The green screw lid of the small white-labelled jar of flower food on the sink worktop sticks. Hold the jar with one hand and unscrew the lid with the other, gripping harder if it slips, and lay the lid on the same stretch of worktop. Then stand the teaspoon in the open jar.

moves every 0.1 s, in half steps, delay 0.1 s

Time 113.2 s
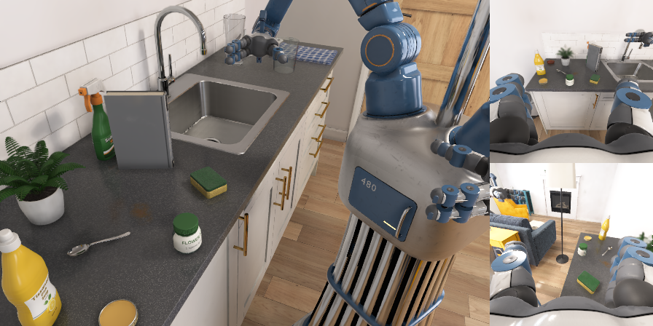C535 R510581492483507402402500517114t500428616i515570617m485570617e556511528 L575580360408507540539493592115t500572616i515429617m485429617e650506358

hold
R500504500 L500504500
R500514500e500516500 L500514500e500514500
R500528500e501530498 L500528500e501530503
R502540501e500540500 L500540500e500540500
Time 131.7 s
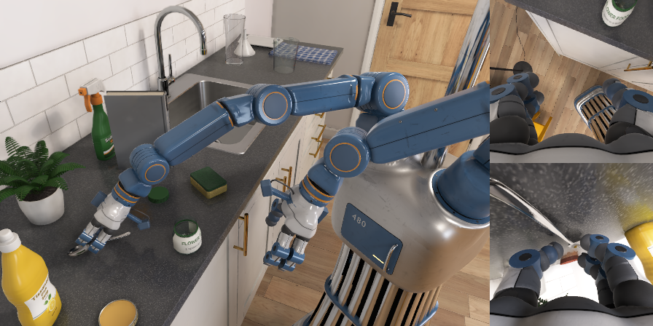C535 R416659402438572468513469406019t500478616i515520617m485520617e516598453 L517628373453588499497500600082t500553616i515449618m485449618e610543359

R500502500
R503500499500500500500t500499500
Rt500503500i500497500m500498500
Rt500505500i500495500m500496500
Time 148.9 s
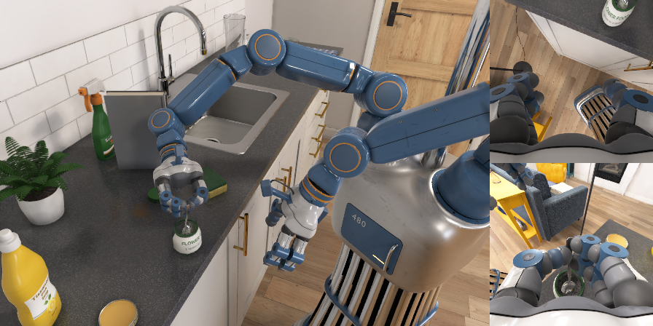C535 R471632399528538412405500470000t500489607i515508611m485508612e514577485 L517628373453588499497500600082t500553616i515449618m485449618e610543359

R499514504
hold
hold
hold
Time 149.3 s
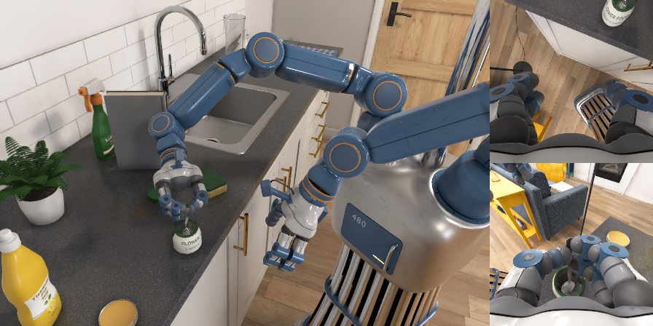C535 R471634399528538412405500470000t500489607i515508611m485508612e514579485 L517628373453588499497500600082t500553616i515449618m485449618e610543359

hold
hold
hold
R502498501
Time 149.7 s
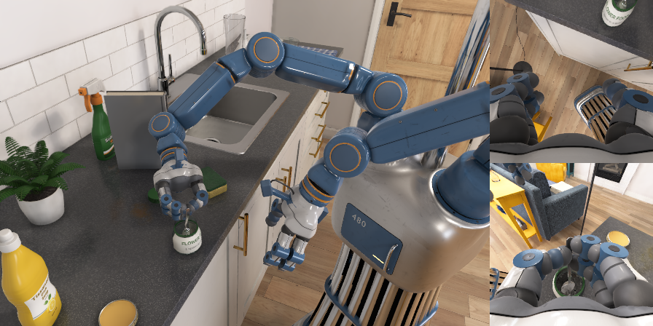C535 R471634399528538412405500470000t500489607i515508611m485508612e514578485 L517628373453588499497500600082t500553616i515449618m485449618e610543359

hold
hold
hold
hold
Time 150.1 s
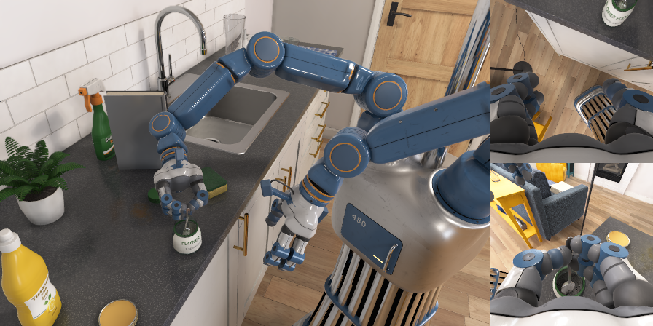C535 R471634399528538412405500470000t500489607i515508611m485508612e514578485 L517628373453588499497500600082t500553616i515449618m485449618e610543359

hold
hold
Rt500500499i500501499m500501499
Rt500494500i500508501m500507498
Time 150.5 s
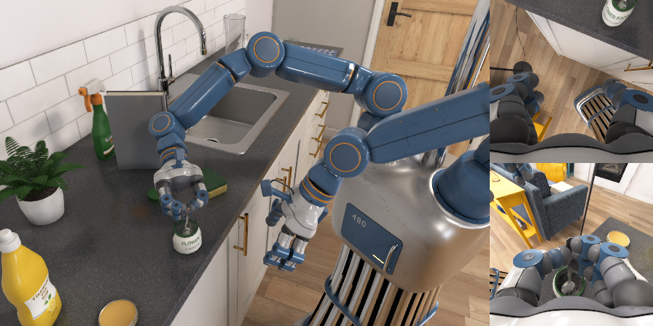C535 R471634399528538412405500470000t500489607i515508611m485508612e514578485 L517628373453588499497500600082t500553616i515449618m485449618e610543359

Rt500489501i500508497m500511499
Rt500490501i500511499m500513501
Ri500508499m500508500
Rm500505499
